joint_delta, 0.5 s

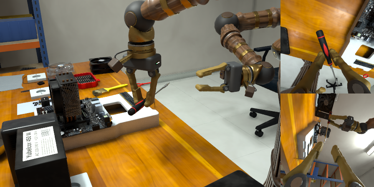R joints 87 -13 65 111 -13 91 21, 370 220 900, 81 59 0, 0 0 100, 26. L joints 141 45 22 89 -52 -68 95, 486 404 901, -1 -1 -100, 98 -18 -1, 14. Torso joints 276. Camera 239 1014 1193, 36 -85 -39, -93 -37 -3

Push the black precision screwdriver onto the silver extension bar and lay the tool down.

L367505571386478506128486
